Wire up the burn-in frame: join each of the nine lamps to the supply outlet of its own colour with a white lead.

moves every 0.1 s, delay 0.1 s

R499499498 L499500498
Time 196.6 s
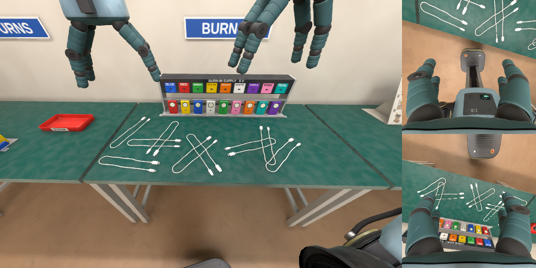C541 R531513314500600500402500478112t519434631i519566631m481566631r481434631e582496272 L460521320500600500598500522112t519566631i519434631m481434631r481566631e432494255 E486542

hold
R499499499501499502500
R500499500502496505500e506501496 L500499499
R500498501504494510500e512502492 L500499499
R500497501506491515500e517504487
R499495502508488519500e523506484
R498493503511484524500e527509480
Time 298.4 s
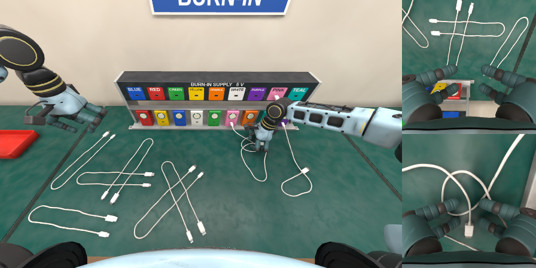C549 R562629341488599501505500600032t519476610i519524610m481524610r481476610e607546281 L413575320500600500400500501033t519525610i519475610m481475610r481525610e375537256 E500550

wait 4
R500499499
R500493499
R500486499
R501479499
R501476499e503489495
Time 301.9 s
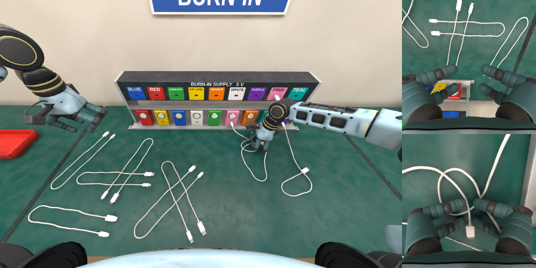C549 R563629342486599502512500599010t519488609i519514610m481512609r481488609e608547280 L413575320500600500400500501033t519525610i519475610m481475610r481525610e375537256 E500550

Rt500505500i500494499m500495500r500505500
Rt500505500
Rt500505500i500495500m500495500r500505500
Rt500505500i500495500m500499500r500503500
Rt500505500i500495500m500501500r500500499
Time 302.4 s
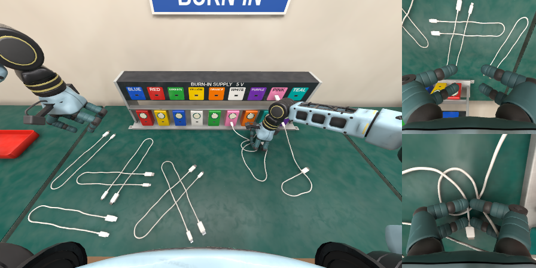C549 R563629342486599502512500599000t519494609i519508609m481508610r481492610e608547280 L413575320500600500400500501033t519525610i519475610m481475610r481525610e375537256 E500550

Rt500505500i500495500
R500501500t500505499i500494499r500499500
Ri500493498
Rt500505495i500493494m500495497r500505497
Rt500505495
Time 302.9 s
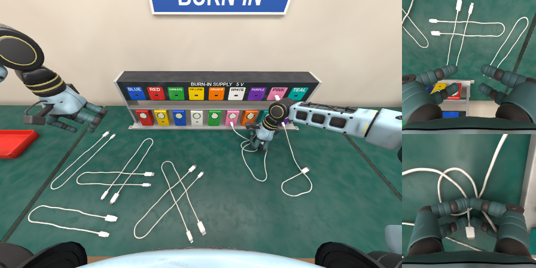C549 R563629342486599502512500599000t519496612i519507612m481509609r481491609e608547280 L413575320500600500400500501033t519525610i519475610m481475610r481525610e375537256 E500550

hold
hold
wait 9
R500496497
R501492493
R503486486500503500500
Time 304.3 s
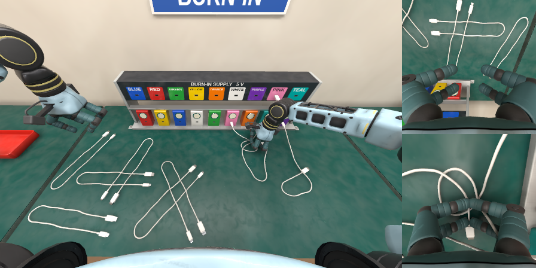C549 R563629341486599502512500599000t519496610i519507610m481508609r481493609e609546279 L413575320500600500400500501033t519525610i519475610m481475610r481525610e375537256 E500550

R506483479500507500500e515490481
R513485470500514500500
R519489464500521500500
R527496461500526501500
R533500463500528501500
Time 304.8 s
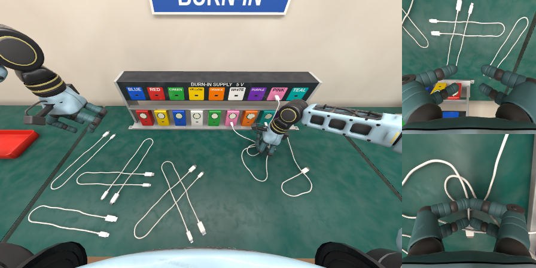C549 R568624331486599505531499595000t519496610i519507610m481508609r481493609e617545268 L413575320500600500400500501033t519525610i519475610m481475610r481525610e375537256 E500550

R536505467499527501500
R535508472499524500500
R527513480499518500500
R518516487
R510513493500506500500
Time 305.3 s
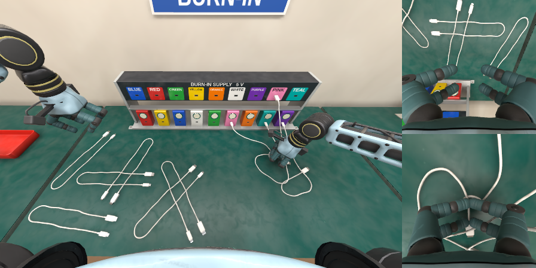C549 R580627321487599509557500582000t519496610i519507610m481508609r481493609e623548253 L413575320500600500400500501033t519525610i519475610m481475610r481525610e375537256 E500550

R504508496
hold
R501501498
hold
hold
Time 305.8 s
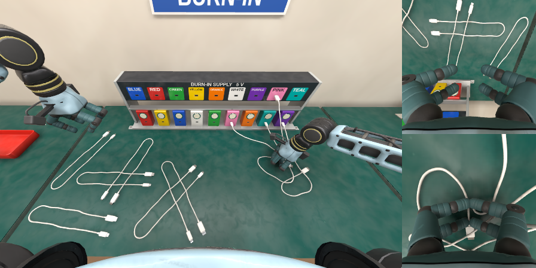C549 R581629320488599509559500581000t519496610i519507610m481508609r481493609e623549252 L413575320500600500400500501033t519525610i519475610m481475610r481525610e375537256 E500550

R500500499
Rt500504497i500494496m500497498r500503498
Rt500496499i500501498m500503500r500497500
R500500499t500486500i500512499m500512501r500488501
Rt500481500i500517500m500516501r500483501
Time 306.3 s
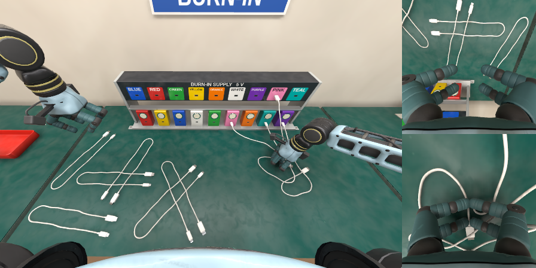C549 R581629320488599509559500581000t519494610i519508610m481509609r481491609e623549252 L413575320500600500400500501033t519525610i519475610m481475610r481525610e375537256 E500550

Rt500484500i500517500m500516501r500484501
Rm500513501r500487501
Ri500505499m500510500r500490500
R500501500500500500500i500501500m500508501r500492501
Rt500499500
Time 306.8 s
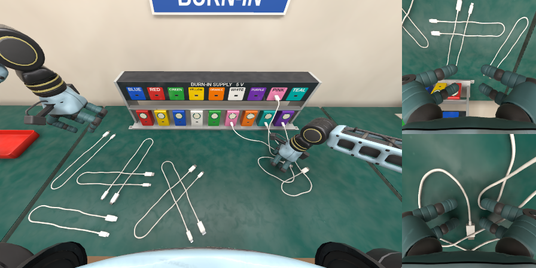C549 R581629320488599509559500581033t519476610i519525609m481525609r481475609e623549253 L413575320500600500400500501033t519525610i519475610m481475610r481525610e375537256 E500550

hold
R500499499500500499500
R500492500498500497500
R500485500497500495500
R499477500495500494500m500503501r500497501
R499475499495500494500m500501500r500499500
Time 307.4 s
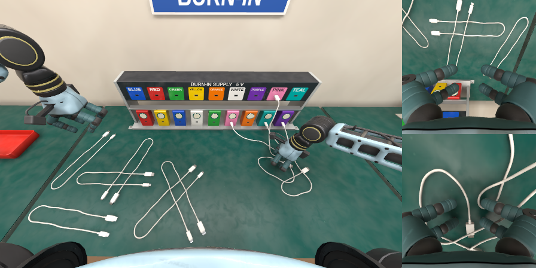C549 R581628320490599507559500581034t519475610i519525610m481525610r481475610e623549254 L413575320500600500400500501033t519525610i519475610m481475610r481525610e375537256 E500550

R499477499m500499500r500501500
R500482499498500497500
R500489499
hold
R500497499
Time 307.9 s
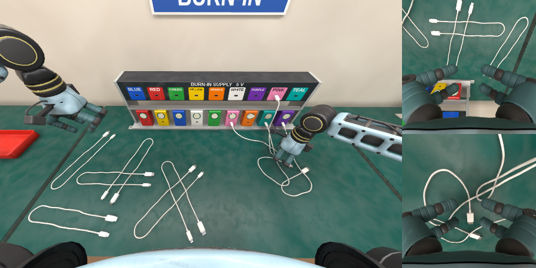C549 R581620320496600503559500581034t519475610i519525610m481525610r481475610e622547255 L413575320500600500400500501033t519525610i519475610m481475610r481525610e375537256 E500550

hold
hold
hold
R494494499
R486489499
R472486500
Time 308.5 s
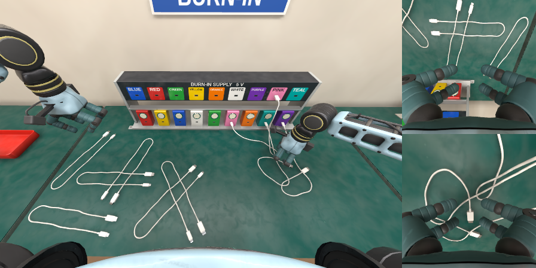C549 R580619320496600503559500581034t519475610i519525610m481525610r481475610e622546256 L413575320500600500400500501033t519525610i519475610m481475610r481525610e375537256 E500550

R462486500
R460489500500499500500
R465492499
R478496499
hold
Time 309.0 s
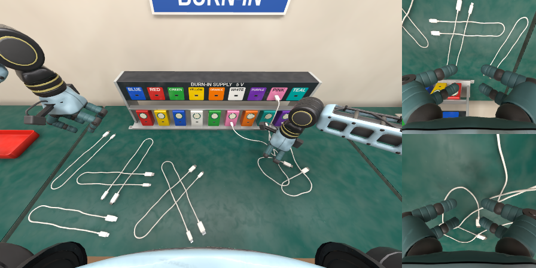C549 R567614321497600503559500581034t519475610i519525610m481525610r481475610e619544264 L413575320500600500400500501033t519525610i519475610m481475610r481525610e375537256 E500550

R496499499
hold
hold
hold
B500495500
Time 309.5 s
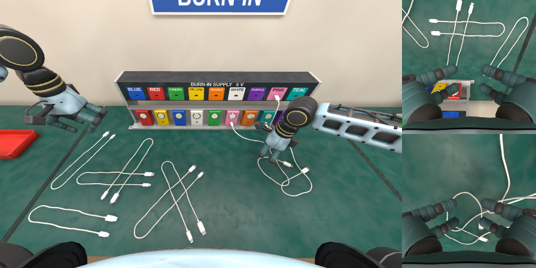C549 R565614321496600503558500581034t519475610i519525610m481525610r481475610e619543264 L413575320500600500400500501033t519525610i519475610m481475610r481525610e375537256 E500550

B500483500
B501469500
B501462500
R505501499 B501466500
B500480500
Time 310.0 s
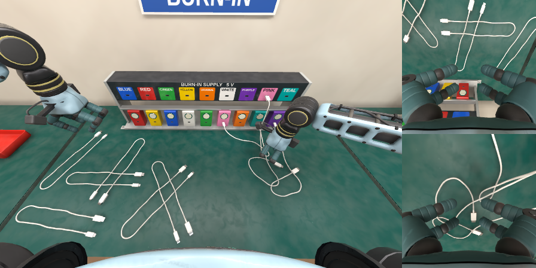C549 R565614321496600503559500581034t519475610i519525610m481525610r481475610e617543264 L413574320499600500400499501033t519525610i519475610m481475610r481525610e373536256 E500550

hold
hold
hold
hold
hold
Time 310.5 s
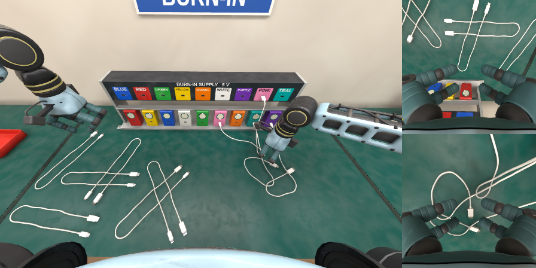C549 R566614321497600503558500581034t519475610i519525610m481525610r481475610e620543264 L413575320501600500400501501033t519525610i519475610m481475610r481525610e376537256 E500550

hold
hold
hold
hold
hold
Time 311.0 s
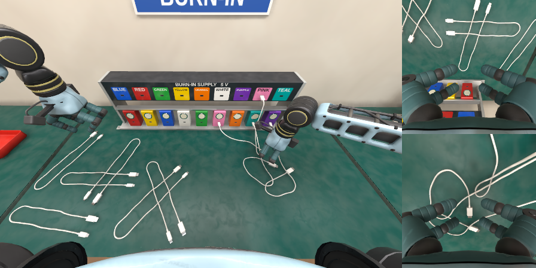C549 R565614321496600503558500581034t519475610i519525610m481525610r481475610e619543264 L413575320500600500400500501033t519525610i519475610m481475610r481525610e375537256 E500550

hold
hold
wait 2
R501507499502500502500t500504499i500496499m500497499r500503499
R502516499503499505500
R502525498505498507500t500504499i500496499m500496499r500504499
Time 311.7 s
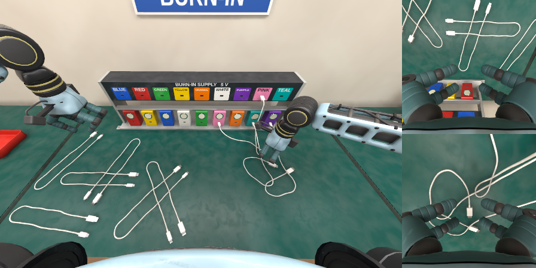C549 R565615321495600504558500581031t519477609i519524609m481524610r481476609e619544263 L413575320500600500400500501033t519525610i519475610m481475610r481525610e375537256 E500550

R502530498505498508500t500505500i500495500m500495500r500505500
R502529498506499508500t500505500i500495500m500495500r500505500
R502525498506500508500t500501499i500497499m500497499r500503499
R502520498t500506496i500490494m500490494r500510494
R501515498t500502499i500496498m500496498r500504498
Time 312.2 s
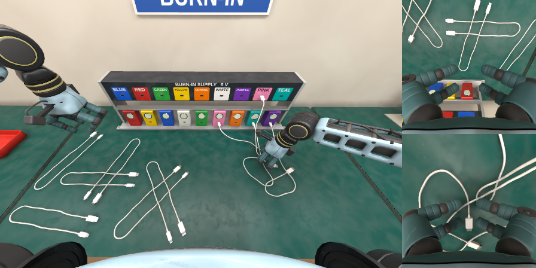C549 R566625321485598510557500582019t519482608i519518608m481518609r481482609e621549259 L413575320500600500400500501033t519525610i519475610m481475610r481525610e375537256 E500550

R501511499t500506498i500493496m500492496r500508496
R500507499t500498502i500503503m500503503r500497503
R500504499t500498502
R500502499
Ri500503502
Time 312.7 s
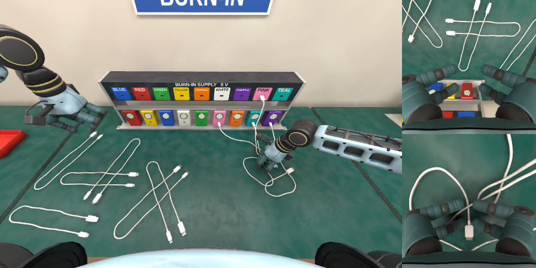C549 R566629320484598512557500582014t519484608i519515608m481515608r481485608e621549259 L413575320500600500400500501033t519525610i519475610m481475610r481525610e375537256 E500550

Rm500502501r500498501
hold
Rm500503502r500497502
Rt500505500i500495500m500497501r500503501
R500499500m500496501r500504501
Ri500495500
Rt500505500i500495500m500496500r500504500
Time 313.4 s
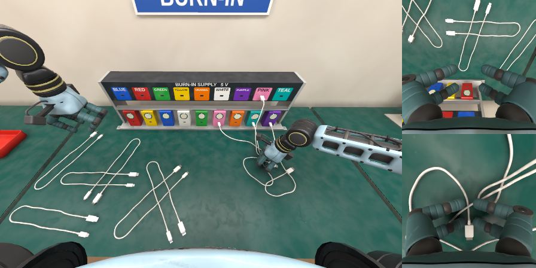C549 R566629321484598512557500582009t519488609i519513609m481513609r481487609e621549259 L413575320500600500400500501033t519525610i519475610m481475610r481525610e375537256 E500550

Rt500505500i500495500m500495500r500505500
Rt500505500i500495500
Rt500505500i500495500m500495500r500505500
Rt500505500i500495500m500495500r500505500
Rt500505500i500495500m500498500r500500501
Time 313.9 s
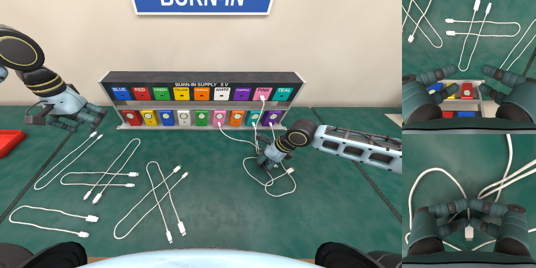C549 R566629321484598512557500582000t519495610i519507610m481507609r481493609e621549259 L413575320500600500400500501033t519525610i519475610m481475610r481525610e375537256 E500550

Rt500505500i500494499m500501500r500499500
R500499499t500505499i500493499
R500497499t500503497i500495496m500496498r500504498
R501492498t500504496i500493494m500494497r500506497
R503487497t500505495i500493493
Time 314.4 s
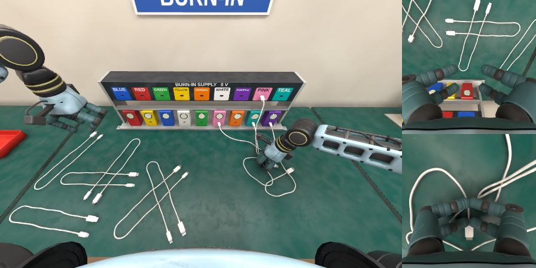C549 R566628321484598512557500582000t519496611i519507612m481506609r481494609e621549258 L413575320500600500400500501033t519525610i519475610m481475610r481525610e375537256 E500550

R505481495i500493494
R507480494i500492494m500495497r500505497
R507481494t500505496m500494496r500506496
R505487496i500491493
Rt500503497i500495496m500497498r500503498
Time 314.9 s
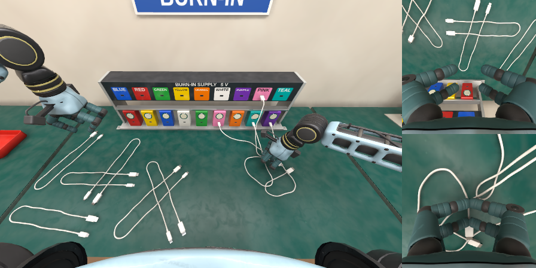C549 R568622319483598512557499582000t519496610i519507611m481506609r481494609e623549255 L413575320500600500400500501033t519525610i519475610m481475610r481525610e375537256 E500550

Rt500502497i500496496m500498498r500502498
hold
R500499499t500502498m500499498r500501498
Ri500497497
Rt500502499
Rt500501498m500500499r500501499
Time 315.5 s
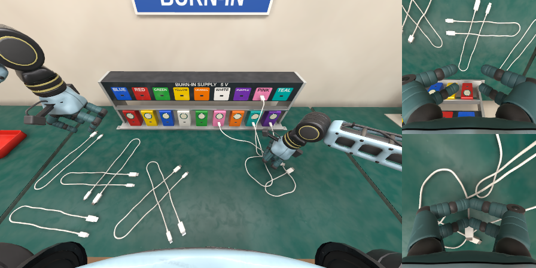C549 R568621319484598512557500582000t519495609i519507610m481506608r481494608e623549254 L413575320500600500400500501033t519525610i519475610m481475610r481525610e375537256 E500550

Rr500500499
hold
Rt500501499i500498498
hold
hold
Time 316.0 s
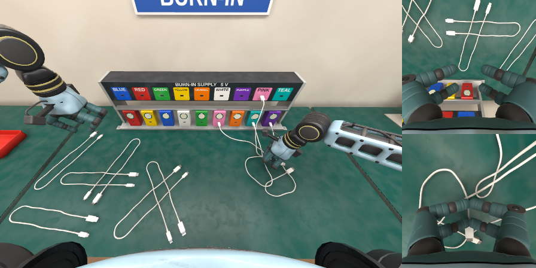C549 R568621319484598512557500582000t519495609i519507609m481506608r481494608e623549254 L413575320500600500400500501033t519525610i519475610m481475610r481525610e375537256 E500550

hold
Rt500501499m500501500r500499500
hold
Rt500499499
hold
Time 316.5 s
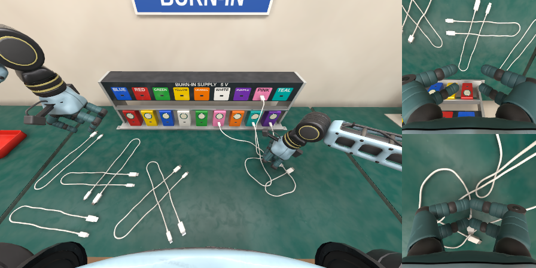C549 R568621319484598512557500582000t519495609i519507609m481507608r481493608e623549254 L413575320500600500400500501033t519525610i519475610m481475610r481525610e375537256 E500550

hold
Rr500501500
Rm500499500
hold
Rt500501500
Rm500498499r500501499
hold
Rr500502499
hold
R501498500498499498500t500496501i500504500m500504501r500497501
R502497500497499496500t500486501i500514501m500513501r500487501
R503495501496499494500t500482501i500520501m500519501r500481501
R504495501495499493500t500484500r500484501
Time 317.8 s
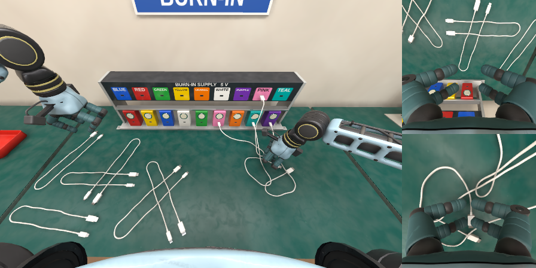C549 R569620319486599509556500583019t519482610i519517610m481516609r481484609e622548255 L413575320500600500400500501033t519525610i519475610m481475610r481525610e375537256 E500550

R504495501i500509500
R503496500t500497500
R502497499499500498500m500501500r500499500
R502498499t500499500
R501499499
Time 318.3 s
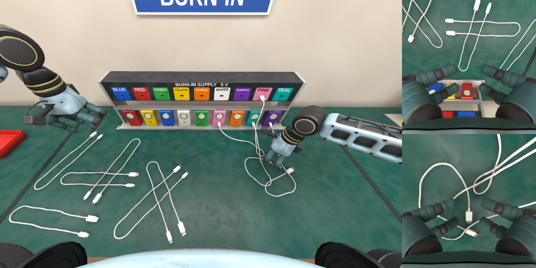C549 R570619319491599506556500583034t519475609i519526610m481525609r481475610e622547258 L413575320500600500400500501033t519525610i519475610m481475610r481525610e375537256 E500550

hold
Rt500501500i500499500
Rt500501500
Rt500501500
Rt500499500
R500501499t500505500i500496500m500495500r500505500
R499509500501500501500
R498517500t500505500i500495500e497500506
R497522500502500502500t500504500i500494500m500495500r500505500
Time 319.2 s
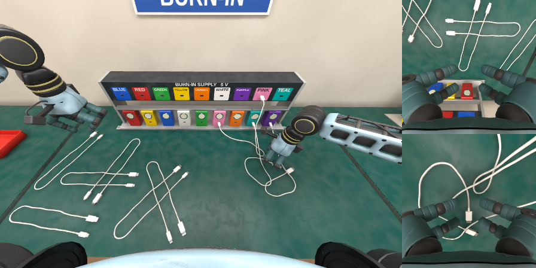C549 R570619319491599506556500583027t519479609i519522610m481522609r481478610e621547258 L413575320500600500400500501033t519525610i519475610m481475610r481525610e375537256 E500550

R498523500t500504497i500493496m500494496r500507496
R499520499t500502500i500497500m500497500r500503500
R500515499t500504497i500494496m500494496r500506496
R500511499t500499501i500501501m500501501r500499501
R500508499t500499501m500501501r500499501
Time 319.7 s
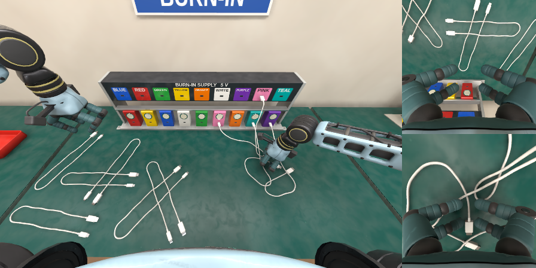C549 R569628320490599507556500583014t519485607i519514607m481515607r481485607e621549260 L413575320500600500400500501033t519525610i519475610m481475610r481525610e375537256 E500550

Rm500502502
hold
hold
R500500500t500505500i500495500m500496501r500504501
R499499500
Rt500505500m500496501r500504501
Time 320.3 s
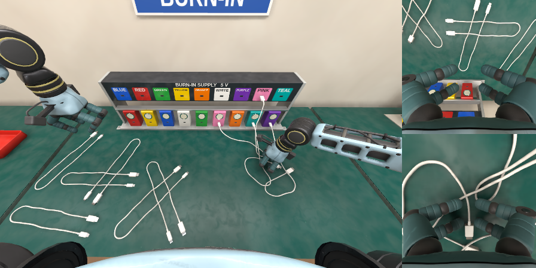C549 R569630320490599507556500583016t519484609i519516609m481516608r481484608e621549260 L413575320500600500400500501033t519525610i519475610m481475610r481525610e375537256 E500550

Rt500505500i500495500m500495500r500505500
Rt500505500i500495500m500495500r500505500
Rt500505500m500495500r500505500
Rt500505500i500495500m500495500r500505500
Rt500505500i500495500m500495500r500505500
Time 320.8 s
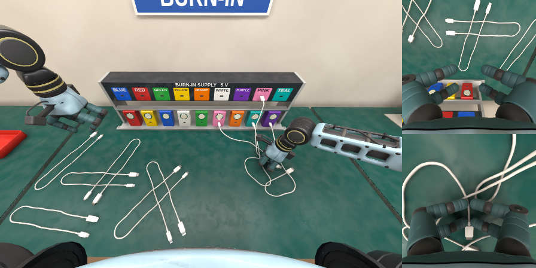C549 R569630320490599507556500583000t519493609i519508609m481509609r481492609e621549260 L413575320500600500400500501033t519525610i519475610m481475610r481525610e375537256 E500550

Rt500505500i500495500m500497500r500503500
Rt500506500i500495500m500501500r500499500
R500497499t500505499i500494499m500501499r500499499
R500493499t500502498i500497498m500498499r500502499
R500486499t500505495i500493494m500494497r500506497
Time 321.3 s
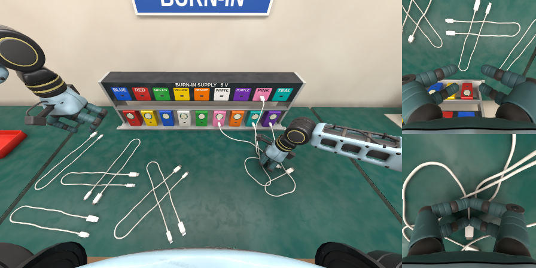C549 R569629320490599507556500583000t519496612i519507612m481508609r481492609e621549260 L413575320500600500400500501033t519525610i519475610m481475610r481525610e375537256 E500550

R500481499i500492493m500493496r500507496
R500479499t500506495
R500481499i500491493m500494496r500506496
R500487499t500506495m500493495r500507495
Rt500502497i500494496m500496498r500504498
